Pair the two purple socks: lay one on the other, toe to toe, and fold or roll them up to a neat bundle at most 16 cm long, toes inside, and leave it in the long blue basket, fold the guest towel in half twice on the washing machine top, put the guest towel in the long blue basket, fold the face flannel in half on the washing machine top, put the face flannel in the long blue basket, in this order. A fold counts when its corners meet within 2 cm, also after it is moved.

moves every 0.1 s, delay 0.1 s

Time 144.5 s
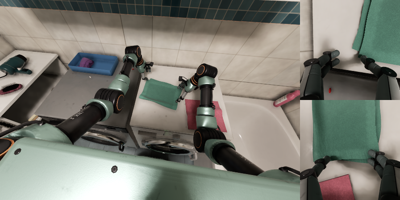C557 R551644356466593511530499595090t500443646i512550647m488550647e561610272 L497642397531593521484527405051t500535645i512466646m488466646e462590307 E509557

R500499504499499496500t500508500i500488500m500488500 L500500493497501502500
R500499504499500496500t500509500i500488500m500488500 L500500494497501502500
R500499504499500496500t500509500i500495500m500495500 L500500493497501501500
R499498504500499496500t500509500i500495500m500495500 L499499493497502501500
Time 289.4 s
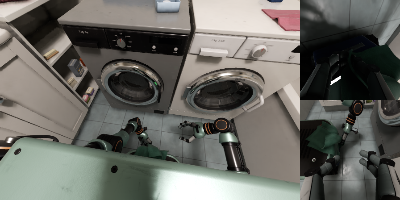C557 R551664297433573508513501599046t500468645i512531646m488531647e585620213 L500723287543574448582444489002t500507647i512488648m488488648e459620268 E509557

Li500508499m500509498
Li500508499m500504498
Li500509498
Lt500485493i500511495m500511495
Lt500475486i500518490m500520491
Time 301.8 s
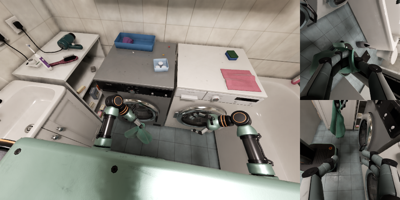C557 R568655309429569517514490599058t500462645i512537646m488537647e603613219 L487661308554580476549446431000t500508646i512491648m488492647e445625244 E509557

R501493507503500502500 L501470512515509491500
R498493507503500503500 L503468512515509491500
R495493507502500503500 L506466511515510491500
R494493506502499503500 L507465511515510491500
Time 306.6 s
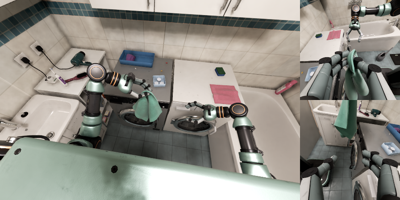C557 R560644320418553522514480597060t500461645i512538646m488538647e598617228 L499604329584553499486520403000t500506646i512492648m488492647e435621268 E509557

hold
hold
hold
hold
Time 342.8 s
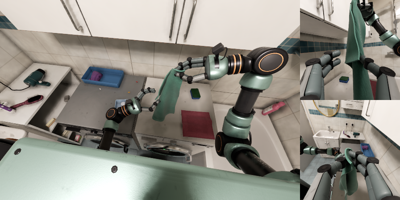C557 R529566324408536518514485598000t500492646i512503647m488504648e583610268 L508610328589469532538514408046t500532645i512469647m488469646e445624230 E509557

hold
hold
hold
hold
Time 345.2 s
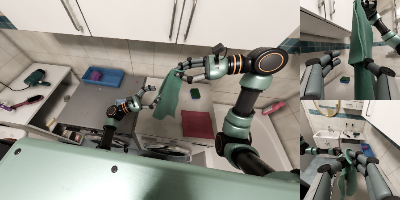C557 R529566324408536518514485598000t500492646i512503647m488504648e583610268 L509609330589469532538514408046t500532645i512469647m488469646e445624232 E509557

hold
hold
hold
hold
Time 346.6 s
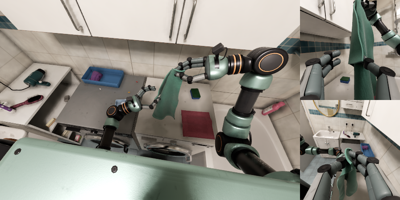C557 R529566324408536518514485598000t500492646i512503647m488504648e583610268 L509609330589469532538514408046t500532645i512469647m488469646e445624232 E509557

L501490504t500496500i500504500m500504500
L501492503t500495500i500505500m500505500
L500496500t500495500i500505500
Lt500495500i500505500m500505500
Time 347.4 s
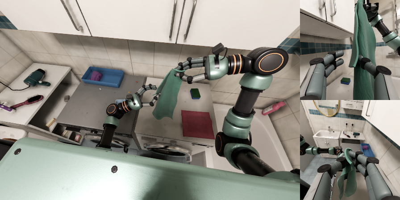C557 R529566324408536518514485598000t500492646i512503647m488504648e583610268 L509607331589469532538514409028t500523645i512478647m488478646e446624233 E509557

Lt500495500i500505500m500505500
Lt500495500i500505500m500505500
Lt500495500i500505500m500505500
Lt500495500i500505500m500505500
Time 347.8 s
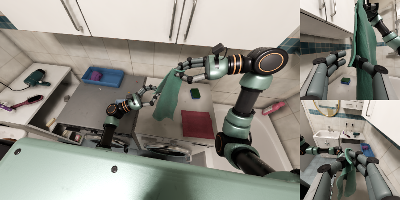C557 R529566324408536518514485598000t500492646i512503647m488504648e583610268 L509607331589469532538514408017t500517645i512483647m488483646e446624233 E509557

Lt500495500i500505500m500505500
Lt500495500i500505500m500505500
Lt500495500i500505500m500505500
Lt500495500i500505500m500505500
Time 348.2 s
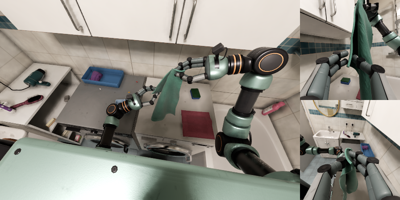C557 R529566324408536518514485598000t500492646i512503647m488504648e583610268 L509607331589469532538514408005t500511645i512489647m488489647e446624233 E509557

Lt500495500i500505500m500505500
Lt500495500i500505500m500505500
Lt500494500i500506500m500506500
Lt500498499i500507499m500507499
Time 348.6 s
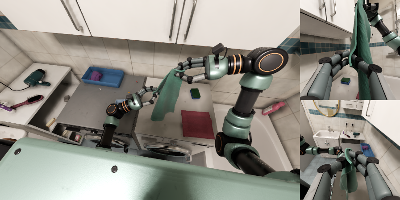C557 R529566324408536518514485598000t500492646i512503647m488504648e583610268 L509607331589469532538514408000t500508647i512492648m488492648e446624233 E509557

Li500508499m500508499
Lt500485493i500512495m500511495
Lt500474486i500518490m500518490
Lt500466479i500524485m500523485
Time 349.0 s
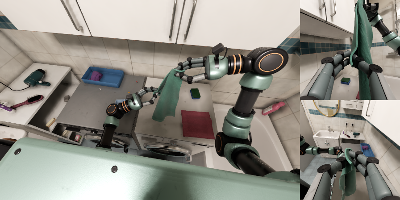C557 R529566324408536518514485598000t500492646i512503647m488504648e583610268 L509607331589469532538514409000t500510647i512494648m488495648e446624233 E509557

Lt500468480m500524486
Li500524486m500523487
hold
hold
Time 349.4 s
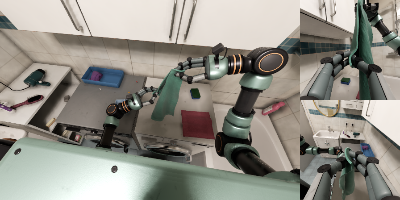C557 R529566324408536518514485598000t500492646i512503647m488504648e583610268 L509607331589469532538514409000t500508646i512494648m488495647e446624233 E509557

hold
hold
hold
hold
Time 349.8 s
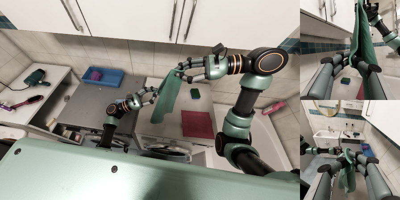C557 R529566324408536518514485598000t500492646i512503647m488504648e583610268 L509607331589469532538514408000t500508646i512494648m488495647e446624233 E509557

hold
hold
hold
hold
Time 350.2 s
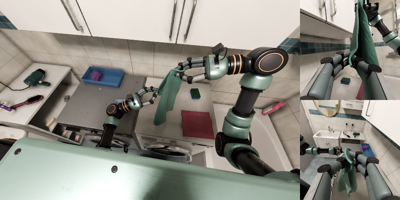C557 R529566324408536518514485598000t500492646i512503647m488504648e583610268 L509607331589469532538514409000t500508646i512494648m488495647e446624233 E509557

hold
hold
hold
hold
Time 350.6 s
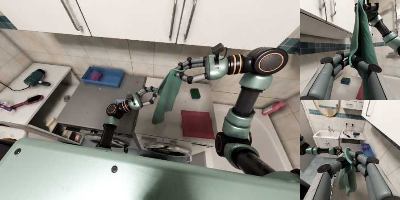C557 R529566324408536518514485598000t500492646i512503647m488504648e583610268 L509607331589469532538514409000t500508646i512494648m488495647e446624233 E509557

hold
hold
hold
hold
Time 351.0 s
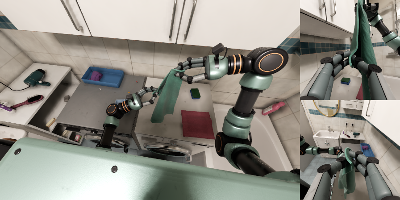C557 R529566324408536518514485598000t500492646i512503647m488504648e583610268 L509607331589469532538514408000t500508646i512494648m488495647e446624233 E509557

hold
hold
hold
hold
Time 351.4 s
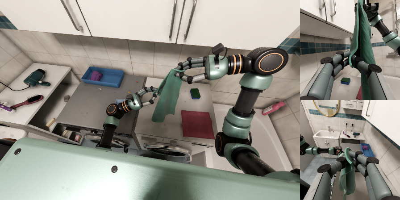C557 R529566324408536518514485598000t500492646i512503647m488504648e583610268 L509607331589469532538514409000t500508646i512494648m488495647e446624233 E509557

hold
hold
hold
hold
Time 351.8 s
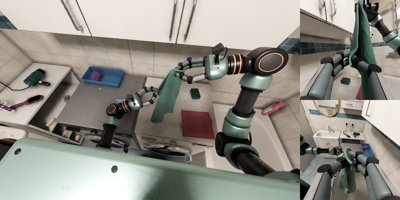C557 R529566324408536518514485598000t500492646i512503647m488504648e583610268 L509607331589469532538514409000t500508646i512494648m488495647e446624233 E509557

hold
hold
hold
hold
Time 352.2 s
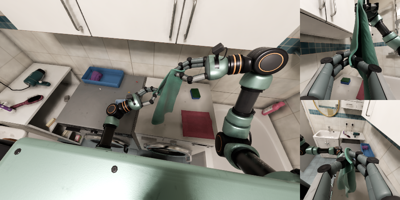C557 R529566324408536518514485598000t500492646i512503647m488504648e583610268 L509607331589469532538514408000t500508646i512494648m488495647e446624233 E509557

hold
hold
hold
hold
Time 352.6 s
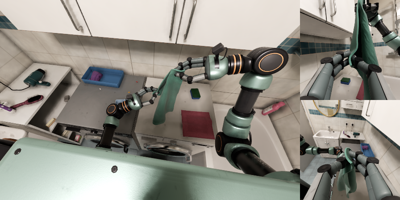C557 R529566324408536518514485598000t500492646i512503647m488504648e583610268 L509607331589469532538514409000t500508646i512494648m488495647e446624233 E509557

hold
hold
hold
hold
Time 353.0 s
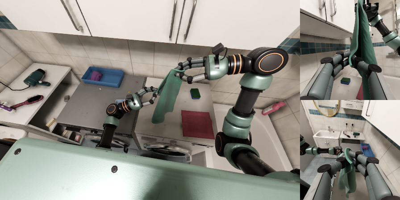C557 R529566324408536518514485598000t500492646i512503647m488504648e583610268 L509607331589469532538514408000t500508646i512494648m488495647e446624233 E509557

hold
R504503498500500499500 L492494498499502507500
R508508497500500497500 L483489498498505514500
R509510497499500496500 L479486498498507517500
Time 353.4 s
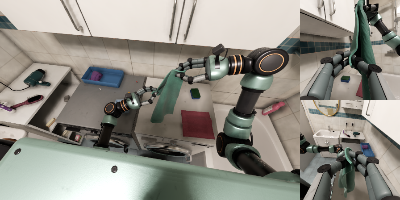C557 R530567324409537518513485598000t500492646i512503647m488504648e583610268 L507606331592475531535515408000t500508646i512494648m488495647e443624234 E509557

R508511497499501496500 L479486498498507517500
R508511498500501496500 L481487498499507516500
R509511498500500496500 L482486498499507516500
R510511497500500496500 L485484498498507516500
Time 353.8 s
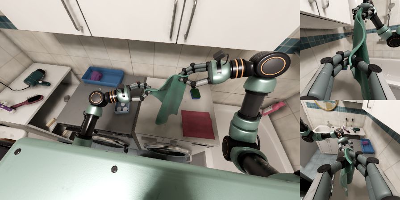C557 R535572323411543519513485598000t500492646i512503647m488504648e589610264 L499601330598500521520520404000t500508646i512495648m488495647e424622242 E509557

R510512497500501496500 L486483499498507517500
R509512497499501496500 L488482499499508517500
R509513497499501496500 L489482499499508517500
R509514497500500496500 L490482499498507517500
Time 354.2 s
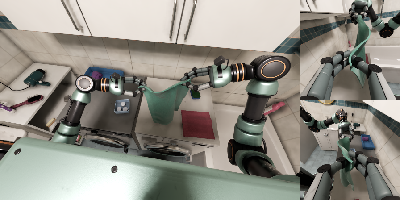C557 R538578323414548519513485598000t500492646i512503647m488504648e593610261 L493595330596525510505520402000t500508646i512495648m488495647e410616256 E509557

R508514497500500497500 L491482499498507516500
R508513497499501497500 L491481499498507516500
R508512498499501496500 L491481499498507516500
R506508498 L495488499499504511500
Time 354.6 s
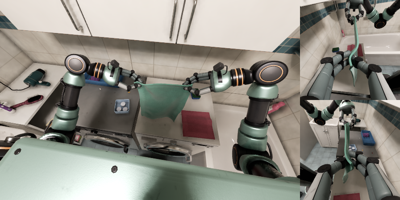C557 R542584322417552519514485598000t500492646i512503647m488504648e596611256 L488588330588548499490516402000t500508646i512495648m488495647e410611273 E509557

L498495499
hold
hold
hold
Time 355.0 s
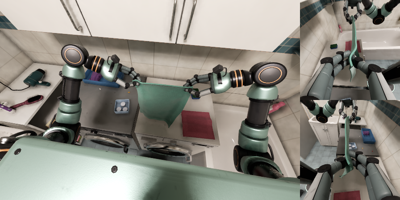C557 R543586322418554519513485598000t500492646i512503647m488504648e597611255 L488586330584554497487515402000t500507646i512494648m488495647e414609279 E509557

hold
hold
hold
hold
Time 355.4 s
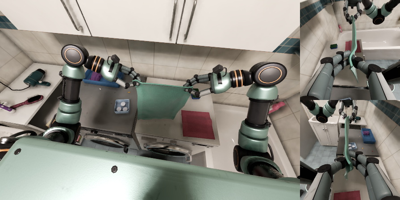C557 R543586322418554519513485598000t500492646i512503647m488504648e597611255 L488586330584554497487515402000t500507646i512494648m488495647e414609279 E509557

hold
hold
hold
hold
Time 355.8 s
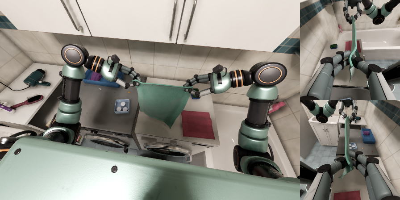C557 R543586322418554519513485598000t500492646i512503647m488504648e597611255 L488586330584554497487515402000t500507646i512494648m488495647e414609280 E509557

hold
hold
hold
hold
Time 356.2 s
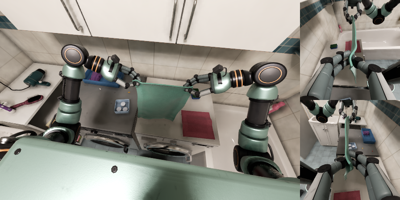C557 R543586322418554519513485598000t500492646i512503647m488504648e597611255 L488586330584554497487515402000t500507646i512494648m488495647e414609279 E509557

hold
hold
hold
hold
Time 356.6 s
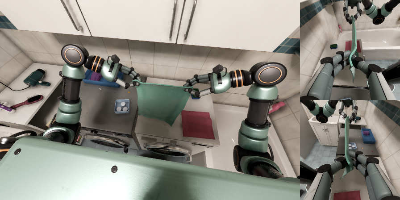C557 R543586322418554519513485598000t500492646i512503647m488504648e597611255 L488586330584554497487515402000t500507646i512494648m488495647e414609279 E509557

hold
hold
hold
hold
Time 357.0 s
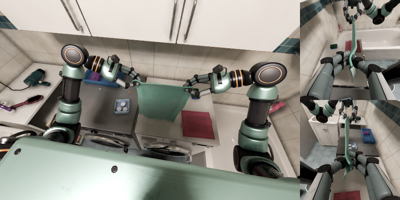C557 R543586322418554519513485598000t500492646i512503647m488504648e597611255 L488586330584554497487515402000t500507646i512494648m488495647e414609279 E509557

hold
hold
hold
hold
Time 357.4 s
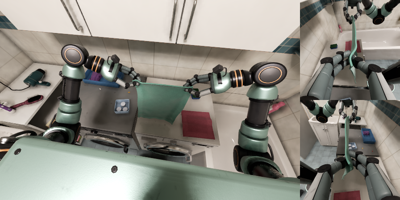C557 R543586322418554519513485598000t500492646i512503647m488504648e597611255 L488586330584554497487515402000t500507646i512494648m488495647e414609279 E509557

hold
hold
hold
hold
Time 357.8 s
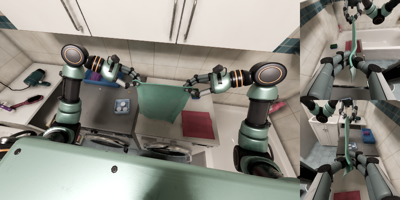C557 R543586322418554519513485598000t500492646i512503647m488504648e597611255 L488586330584554497487515402000t500507646i512494648m488495647e414609279 E509557

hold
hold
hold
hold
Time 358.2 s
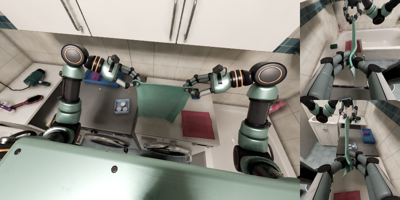C557 R543586322418554519513485598000t500492646i512503647m488504648e597611255 L488586330584554497487515402000t500507646i512494648m488495647e414609279 E509557

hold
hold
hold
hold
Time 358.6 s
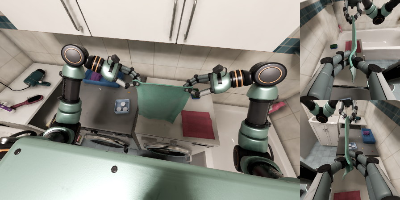C557 R543586322418554519513485598000t500492646i512503647m488504648e597611255 L488586330584554497487515402000t500507646i512494648m488495647e414609279 E509557

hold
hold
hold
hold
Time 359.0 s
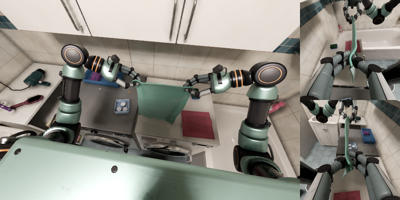C557 R543586322418554519513485598000t500492646i512503647m488504648e597611255 L488586330584554497487515402000t500507646i512494648m488495647e414609279 E509557

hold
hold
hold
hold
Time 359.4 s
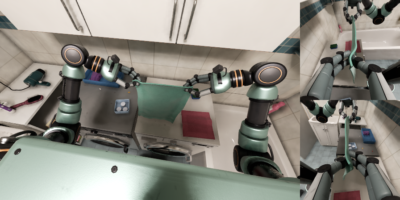C557 R543586322418554519513485598000t500492646i512503647m488504648e597611255 L488586330584554497487515402000t500507646i512494648m488495647e414609279 E509557

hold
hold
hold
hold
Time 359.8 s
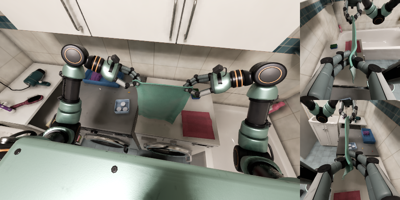C557 R543586322418554519513485598000t500492646i512503647m488504648e597611255 L488586330584554497487515402000t500507646i512494648m488495647e414609279 E509557

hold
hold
R500500485496500501500 L499502485496501500500
R500502471492500501500 L498503471492501501500
R500502463490500501500 L498503463489500501500
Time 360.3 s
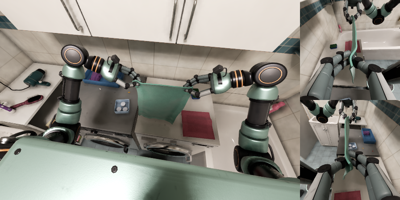C557 R543586320418554518513488598000t500492646i512503647m488504648e598611253 L488586328584554496487513402000t500507646i512494648m488495647e414609278 E509557

R500502462489500502500 L498503462489500501500
R500503464489500502500 L498504463489500501500
R500503466489499502500 L498504465489500501500
R500503465489499502500 L498504465489501501500
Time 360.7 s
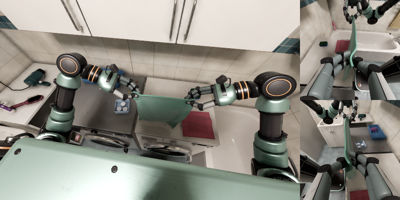C557 R542588306417554510514503599000t500492646i512503647m488504648e608609243 L487588313583555488487497401000t500507646i512494648m488495647e406609272 E509557

R500504465489500502500 L498504466489501501500
R500507467489500502500 L499507467490500500500
R500511469490500502500 L498512469490500500500
R500518479494500501500 L498519478493501500500
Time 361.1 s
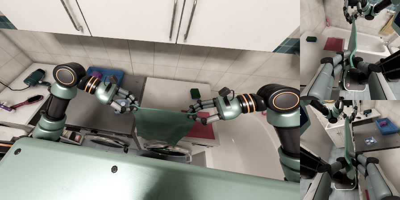C557 R542590291415553501514519597000t500492646i512503647m488504648e622598228 L487590299582554479487482402000t500507646i512494648m488495647e398607263 E509557

R500526489 L498526488
R501529498 L499530498
R502529504 L500530504
R503528514 L502528514501500500500
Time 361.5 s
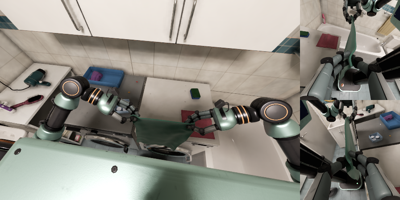C557 R542600286415553499513524596000t500492646i512503647m488504648e623597220 L487600294582552476487476404000t500507646i512494648m488495647e398609253 E509557

R504524523502500499500 L503524523502500500500
R505521530503500499500 L503521529503500499500
R505519532503500499500 L504519532503500499500
R505518533 L504519533503500500500
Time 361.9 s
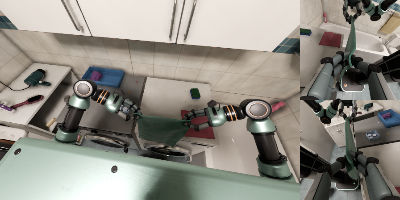C557 R543611295415553500513522597000t500492646i512503647m488504648e607612224 L488611303582553477487478403000t500507646i512494648m488495647e411617252 E509557

R505518534503500499500 L504518534503500500500
R506517534504500499500 L504518533504500499500
R506517534504500499500 L504518534504499499500
R506516534504500498500 L504518534505499500500
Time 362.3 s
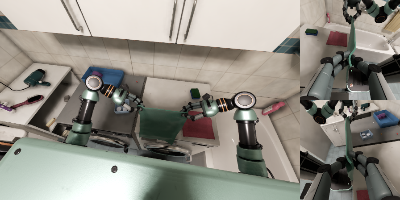C557 R545619309415553502513518598000t500492646i512503647m488504648e594618234 L490619317582553478486482403000t500507646i512494648m488495647e423620259 E509557

R505516535504500498500 L504517535505500500500
R505515535505500498500 L504516535506500501500
R506515536506500497500 L504516536506499501500
R506514537506500497500 L505515537507499501500
